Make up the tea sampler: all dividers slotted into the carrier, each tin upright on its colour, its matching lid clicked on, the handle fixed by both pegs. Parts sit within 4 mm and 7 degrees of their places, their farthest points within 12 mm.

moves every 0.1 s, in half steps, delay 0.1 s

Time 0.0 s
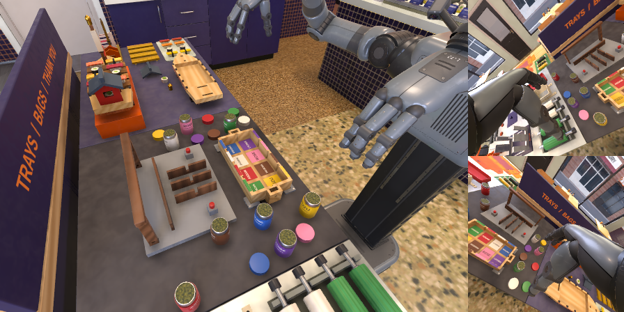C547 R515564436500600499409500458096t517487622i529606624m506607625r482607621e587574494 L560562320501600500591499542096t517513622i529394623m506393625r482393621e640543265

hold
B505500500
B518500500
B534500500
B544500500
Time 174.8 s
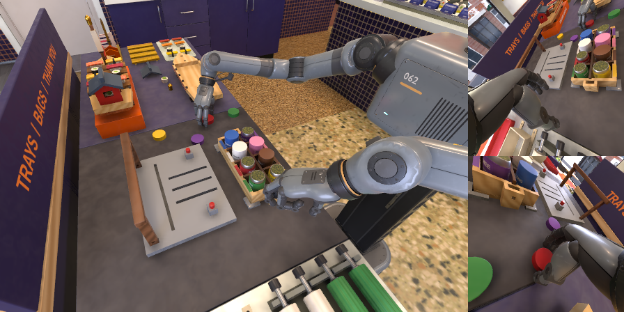C547 R474651447500600500468500405058t517509624i527586625m506582624r487540566e566607471 L535608316501600500593499462068t516496624i527412625m506411624r487460566e630540257

Rt500504500i500497500m500495500
Ri500496500m500495500
Rt500504500m500495500
Rt500504500i500496500m500495500
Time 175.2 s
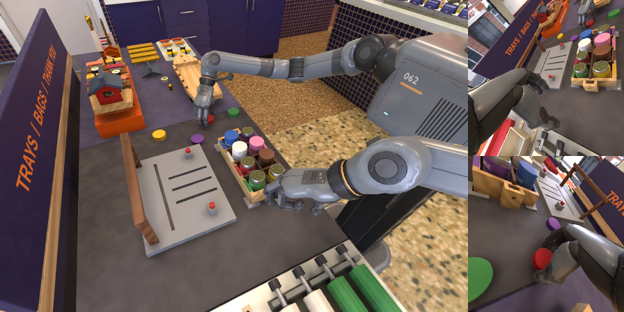C547 R474651447500600500468500405053t517511624i527585625m506577624r487540566e566607471 L535608316501600500593499462068t516496624i527412625m506411624r487460566e630540257

Rt500505500i500496500m500495500
Rt499500500i500496500m500500501
Ri500496500m500501500
R500504502i500495500
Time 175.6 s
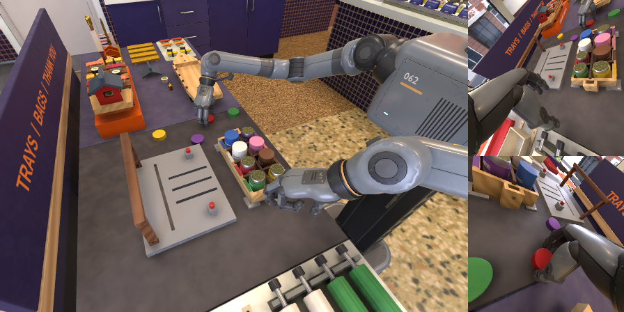C547 R474651447500600500468500405050t517511624i527581625m506574625r487540566e566607471 L535608316501600500593499462068t516496624i527412625m506411624r487460566e630540257

hold
Ri500495500
Ri500495500
Ri499494500
hold
Ri499494500
Ri499493499
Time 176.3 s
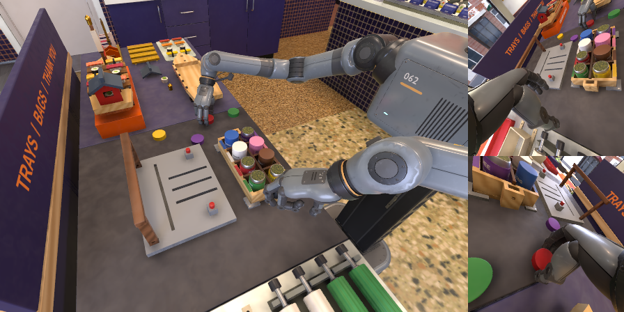C547 R474651447500600499468500405048t516511624i526575625m506576625r487540566e566607471 L535608316501600500593499462068t516496624i527412625m506411624r487460566e630540257

R500500502t501500500
R502482500t501509499m500496499
R504456491t502528496i499488498m500488497r500500498
R515436468t504544488i498481495m500481494r500500497
R529430446t505546485i498477493m500481493
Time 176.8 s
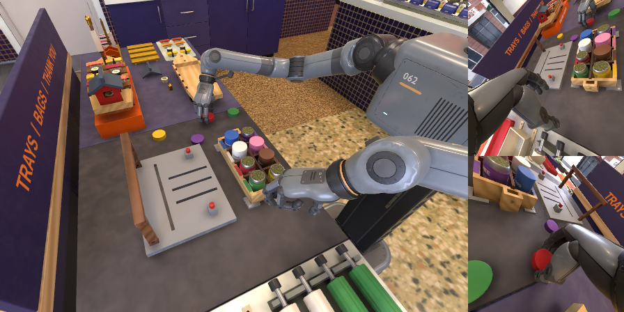C547 R475645446501600500468500405043t516513624i526573625m506573624r487540565e567606472 L534608317501600500593499462068t516496624i527412625m506411624r487460566e630540257

R538438430t505546484i498474492m500478492r500500497
R541448419r500500497
R544460414
R544468412r500500497
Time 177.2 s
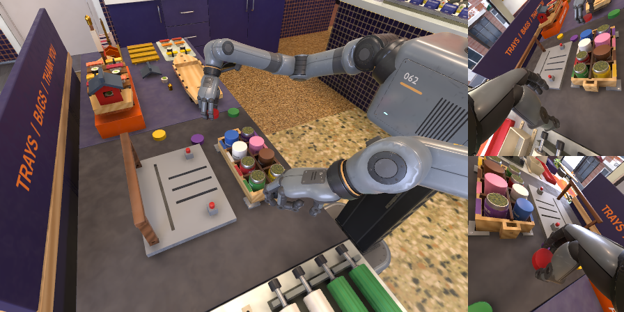C547 R483632430500600500468500405042t515515624i526573625m506573624r487540562e571607474 L534608317501600500593499462068t516496624i527412625m506411624r487460566e630540257

R544472410500502498500
R546474412
R546474412t507545484r500501498
R546474410
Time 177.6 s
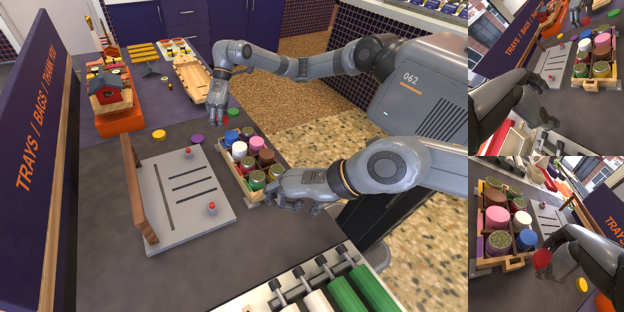C547 R494626410501600500467500406042t515515624i526573625m506573624r487540559e571609473 L534608316501600500593499462068t516496624i527412625m506411624r487460566e630540257

R546476410
R546480410r500501499
R547484408500500500500
R548492410
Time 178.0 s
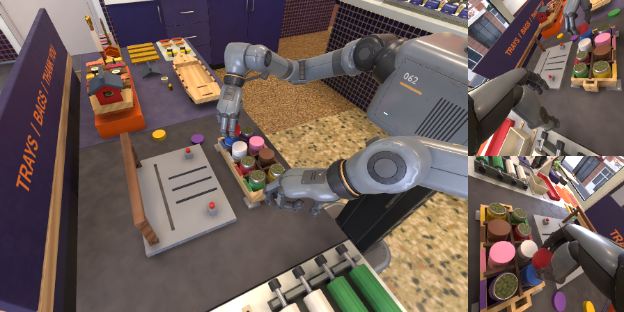C547 R505621387501600500467500406042t515515624i526574625m506573624r487542557e567610469 L534608317501600500593499462068t516496624i527412625m506411624r487460566e630540257

R543508417r500501499e483516469
R535522429498502500500
R523530454
R513534477
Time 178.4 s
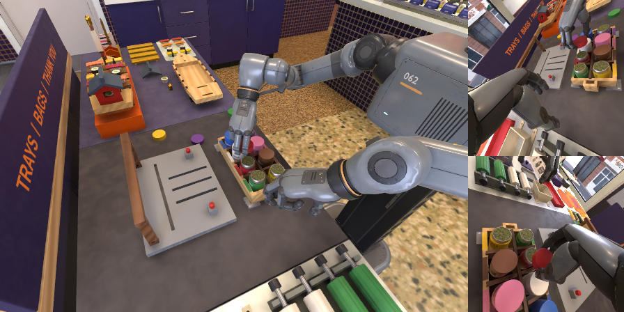C547 R513623373501600500466500406042t515515624i526574625m506573624r486543557e564613463 L534608316501600500593499462068t516496624i527412625m506411624r487460566e630540257

R506526490
R503516497
hold
hold
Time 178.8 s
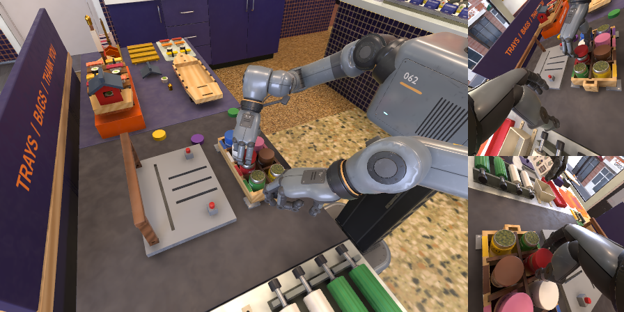C547 R514628371501600499466500406042t515515624i526574625m506573624r486543556e566614463 L534608317501600500593499462068t516496624i527412625m506411624r487460566e630540257

hold
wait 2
R499502494t507546483i498473491m500477491
R498506492500500502500
R499512494
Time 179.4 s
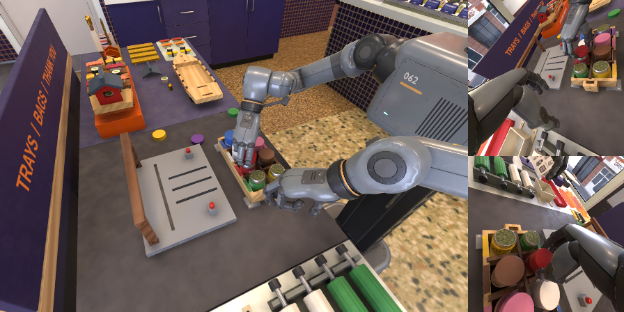C547 R514628370500600499466500406042t516515624i526574625m506573624r486543556e565615463 L534608317501600500593499462068t516496624i527412625m506411624r487460566e630540257

R500518498
R500520500
R500520500
R500522500
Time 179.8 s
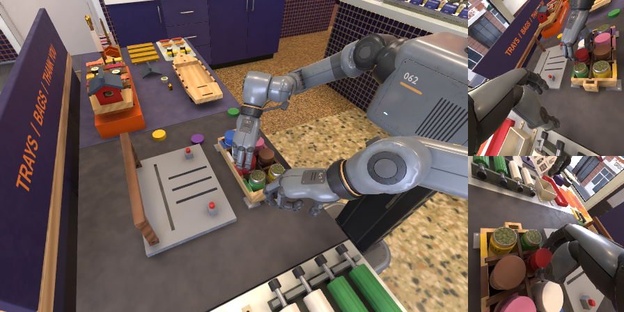C547 R514633370500600500466500406042t516515624i526573625m506573624r486543556e567616463 L534608317501600500593499462068t516496624i527412625m506411624r487460566e630540257

R500524500
R500530502
R498532502
R498532502
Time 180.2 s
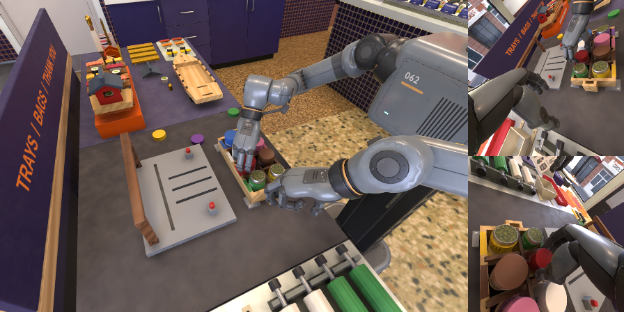C547 R514634369498600499466498406041t516514623i526572624m506571623r486543556e567616463 L535608317500600500593500462068t516496624i527412625m506411624r487460566e630540257

R500528502
R500514502t506548483i498475493m500480493
R501498504
R500488502
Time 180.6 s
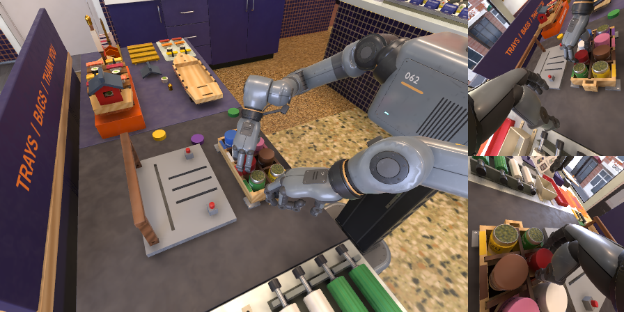C547 R514634370500600499466499406041t515514623i526572625m506572624r486543556e567616463 L535608317501600500593499462068t516496624i527412625m506411624r487460566e630540257

R500482502
R500484502
R502492500
hold
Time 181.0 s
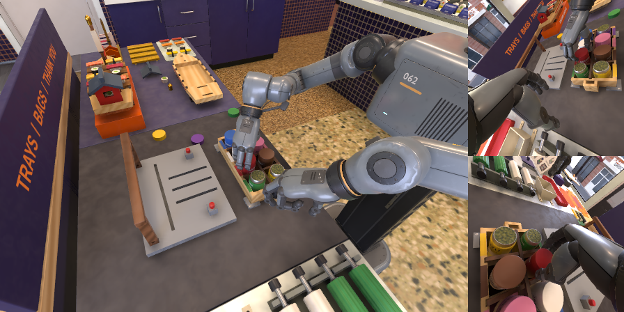C547 R514631370500600500466499406042t515514623i526572625m506572624r486543556e566615463 L535608317501600500593499462068t516496624i527412625m506411624r487460566e630540257

hold
hold
hold
R500504500t506545485i498476492m500480492
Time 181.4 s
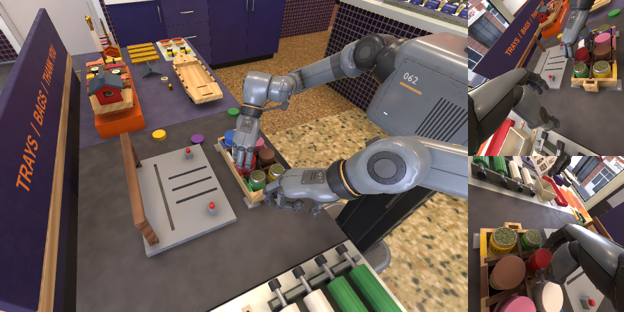C547 R514631370500600500466500406042t515514623i526572625m506572624r486543556e566615463 L534608316501600500593499462068t516496624i527412625m506411624r487460566e630540257

R502512500t505538489i498479494m500484494
R502516500t504530494i499483496m500487496r500501499
R500514500t504523496i499487497m500491497
Rt503516498i499490498m500494498
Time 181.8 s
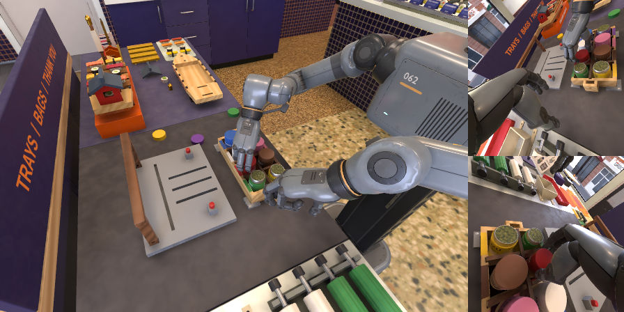C547 R514633370500600499466499406043t515513623i526572625m506572624r486544556e567616463 L534608317501600500593499462068t516496624i527412625m506411624r487460566e630540257

Rt503512499i499493499m500496499r500500499
Rt502506500i500496500m500499501r500499500
Rt501507500r500499502
R500506502m500499500r500498504
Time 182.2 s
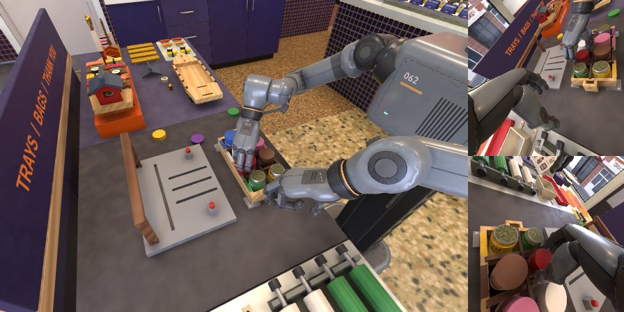C547 R514634370500600499466499406045t516511624i526572625m506572625r486543556e567616463 L534608317501600500593499462068t516496624i527412625m506411624r487460566e630540257

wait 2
R500504500t500506500i500497500r500500501
R500502500t500502500i500499500m500499500r500500499
Rt500499500i500501500m500501500
R500498500t500499500m500502500
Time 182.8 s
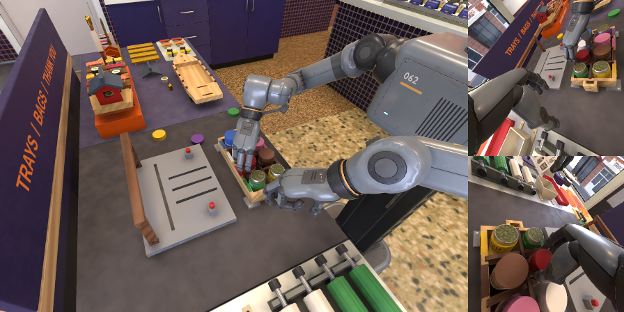C547 R514634370500600499466499406046t516510624i526573625m506572624r487541558e567616463 L534608317501600500593499462068t516496624i527412625m506411624r487460566e630540257

R500480500t500498500i500502500m500503500
R498458502t500498500i500503500m500503500
R492440508t501495499i501507499m500507500r500500501
R480434519500502500500t501491499i501515499m500513500r500499505
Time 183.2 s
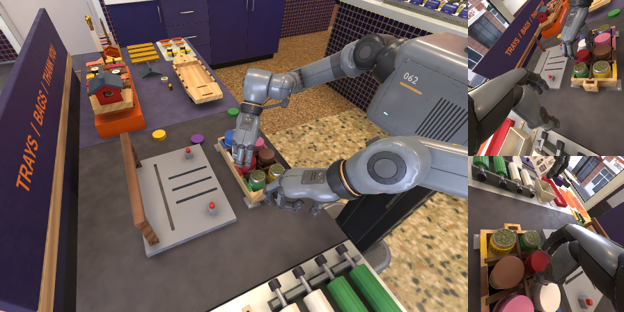C547 R512624371500600500466499406055t516506623i526578625m506578624r487541559e564613463 L534608316501600500593499462068t516496624i527412625m506411624r487460566e630540257

R465452534500514500500t501490500i501516499m500515500
R450480550500528500500t500495500i501511500r500499506
R436504563500536500500t500500501r500500504e513502513
R430518571500536500500t500503500r500500503
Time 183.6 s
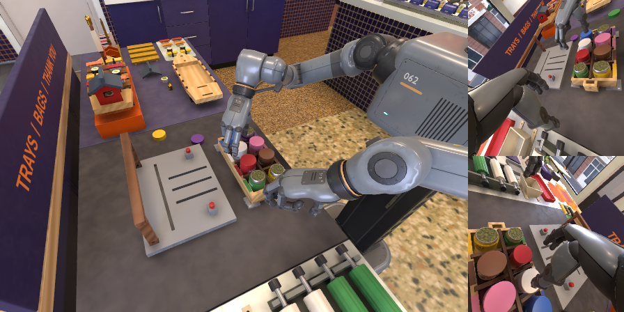C547 R502620381500600499450499413076t517499623i528592625m506591624r487540565e564611465 L534608316501600500593499462068t516496624i527412625m506411624r487460566e630540257

R424524572500536500500t500503500r500500502
R422524573500536500500
R424524572500536500500
R424526574500536502500
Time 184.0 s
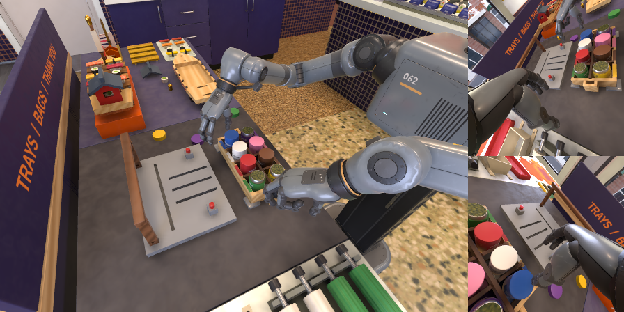C547 R485625397501600499429500430073t517502623i528592625m506591624r487540567e566611467 L534608316501600500593499462068t516496624i527412625m506411624r487460566e630540257

R428528571500536502500
R431534567500536500500
R442546554502530500500
R456556541502522502500
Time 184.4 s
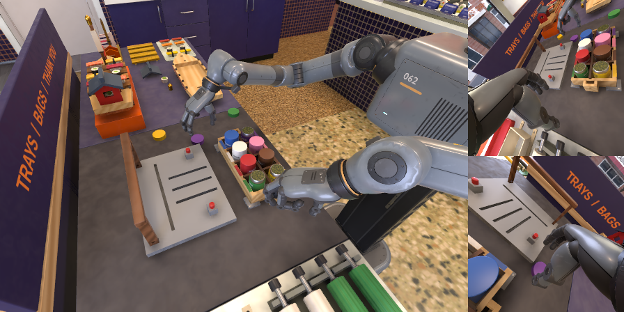C547 R470633411501600499413501450073t517502623i528592625m506591624r487540567e565611466 L534608317501600500593499462068t516496624i527412625m506411624r487460566e630540257

R475554524500512502500
R490546510
R497530503
R498518500
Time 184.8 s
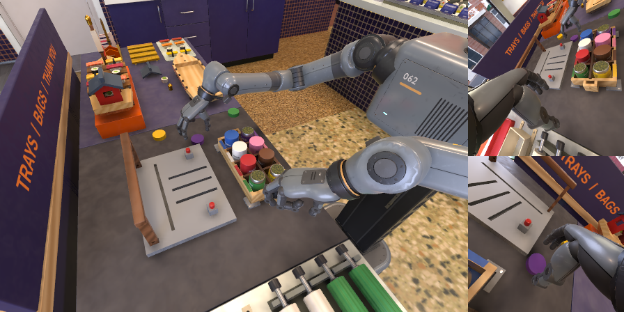C547 R466643415500600499411500455073t517502623i528592625m506591624r487540567e566614465 L534608317501600500593499462068t516496624i527412625m506411624r487460566e630540257

hold
hold
R502500500
hold
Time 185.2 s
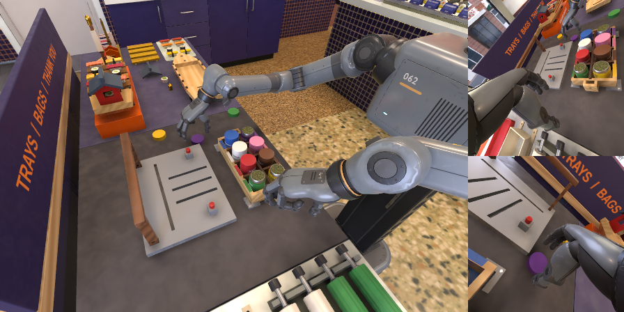C547 R466644415500600499411500455073t517502623i528592625m506591624r487540567e567614465 L534608316501600500593499462068t516496624i527412625m506411624r487460566e630540257

hold
hold
R500514500t500505500i500496500m500495500
R502528500500500502500
R502534500t500505500i500496500m500495500
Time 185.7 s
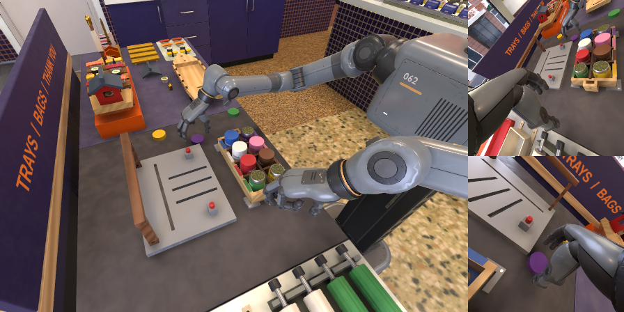C547 R466646414500600500411500455069t517504623i528590625m506589624r487540567e567615465 L534608316501600500593499462068t516496624i527412625m506411624r487460566e630540257

R500528500t500505500i500496500m500495500
R500516502t500505500i500495500m500495500
Rt500505500m500495500
Rt500505500i500495500m500495500
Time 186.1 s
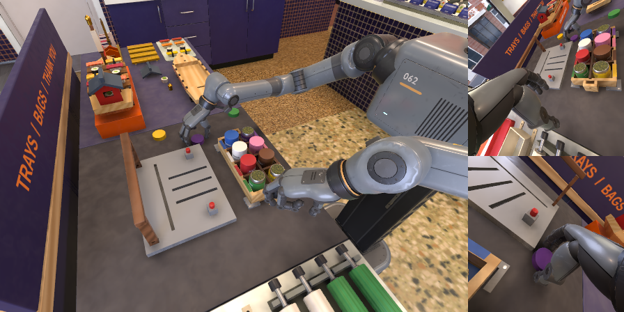C547 R467651415499600500411499455058t517509623i527585625m506583624r487540567e568616464 L534608317501600500593499462068t516496624i527412625m506411624r487460566e630540257

Ri500495500m500495500
Rt500504500i500495500m500495500
Rt500504500i500495500m500495500
Rt500504500i500495500m500495500
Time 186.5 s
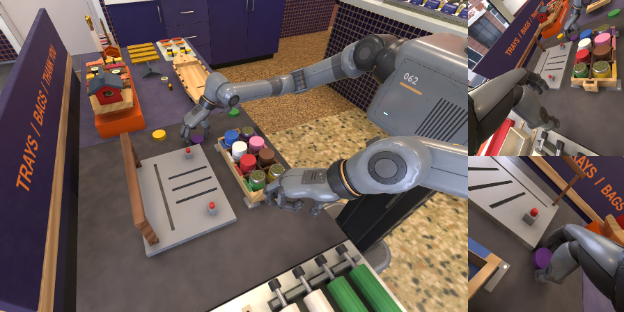C547 R467651415499600500411499455049t517513623i527580625m506577624r487540567e568616464 L534608317501600500593499462068t516496624i527412625m506411624r487460566e630540257

Rt500499500i500495500m500499500
Ri500495500m500501500
Ri499495500
R500498500t501511499i500496499m500495499
R502476500t502529494i499488497m500486496r500500497
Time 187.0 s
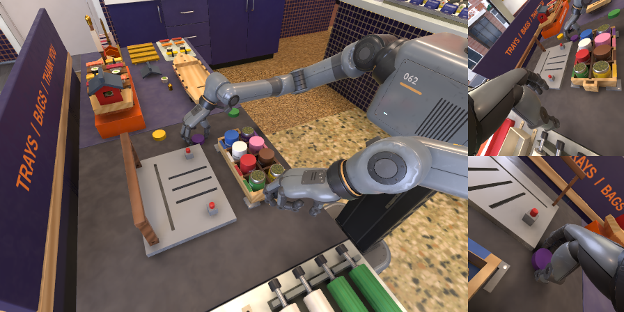C547 R467651414499600499411499455047t517512624i526575625m506576625r487540567e568616464 L534608316501600500593499462068t516496624i527412625m506411624r487460566e630540257

R508450498t504544487i498481495m500480493
R524430497t504545485i498478494m500479492r500500497
R541422493500496500500t505545485i498476494m500477492r500500497
R550432493500484500500t506544484r500500497
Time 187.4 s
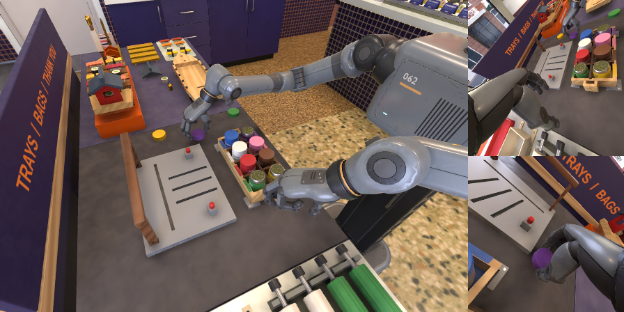C547 R472637414499600499411499454041t515516623i526574624m506574624r487540563e569613468 L534608316501600500593499462068t516496624i527412625m506411624r487460566e630540257

R550448493500470498500r500500497
R556458492500464498500t507545484r500500497
R561460490500462498500
R570460491500462498500i498476493m500477491r500501497
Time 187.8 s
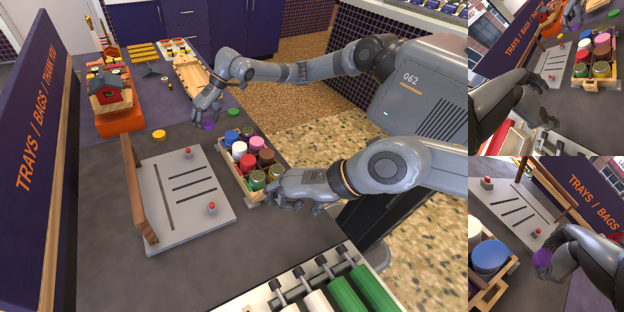C547 R482628412499600499423499437041t516516623i526574625m506574625r487540560e573610474 L534608317501600500593499462068t516496624i527412625m506411624r487460566e630540257

R575462489500462500500
R575468489500460500500
R572476490500460498500r500501499
R564484492500462498500
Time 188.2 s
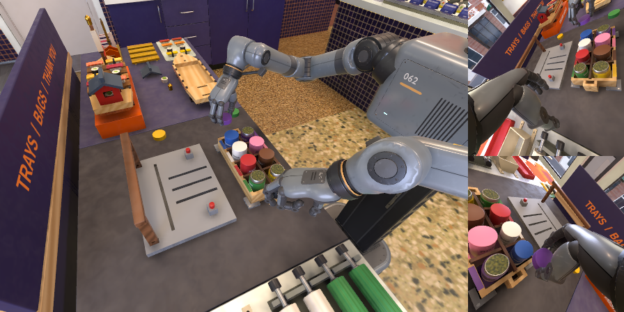C547 R498621410499600499444499417041t516516623i526574625m506574624r487541557e578609478 L535608317501600500593499462068t516496624i527412625m506411624r487460566e630540257

R557492491500464498500
R557508491500472498500
R556524492502480498500
R538534494
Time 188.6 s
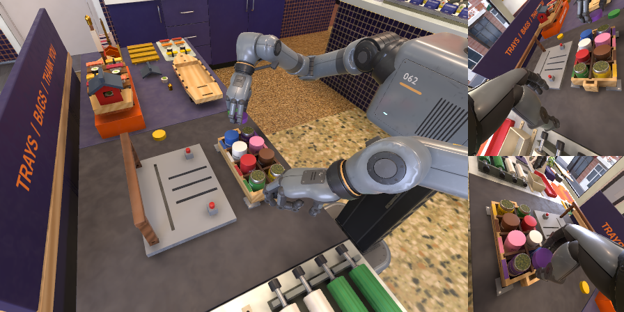C547 R511621409500600499464499407041t516516623i526574625m506574624r487542557e584611479 L534608316501600500593499462068t516496624i527412625m506411624r487460566e630540257

R520538496
R508530498
R502516500
R500506500
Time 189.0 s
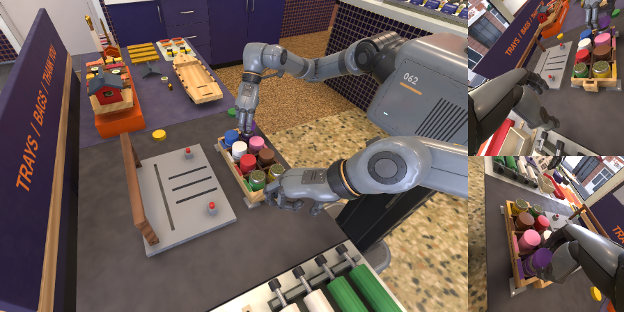C547 R515628408500600500467500406041t516516623i526574625m506574624r487542557e588612480 L534608317501600500593499462068t516496624i527412625m506411624r487460566e630540257

R502502500
hold
hold
hold
